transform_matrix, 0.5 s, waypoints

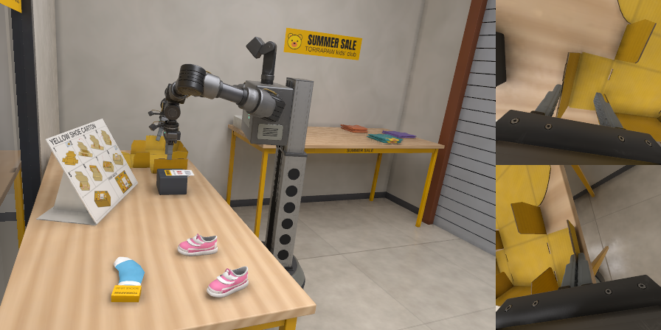R 585 -310 63, 24 39 -89, 17 -92 -36, 2. L 502 139 93, 5 -10 -99, 19 -98 10, 61. Base. Camera 421 1877 550, -16 -95 -27, -99 14 9
right matrix: 0.957 0.169 0.237 0.585 0.065 -0.919 0.390 -0.310 0.283 -0.358 -0.890 0.063; gripper: 0.002
left matrix: 0.981 0.189 0.049 0.502 0.193 -0.976 -0.096 0.139 0.030 0.104 -0.994 0.093; gripper: 0.061
base: 0.000 0.000 0.000

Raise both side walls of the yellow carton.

right matrix: 0.934 0.189 0.302 0.581 0.208 -0.978 -0.030 -0.282 0.290 0.091 -0.953 0.066; gripper: 0.000
left matrix: 0.974 0.185 0.130 0.509 0.206 -0.962 -0.177 0.097 0.092 0.199 -0.976 0.095; gripper: 0.060
base: 0.000 0.000 -0.001
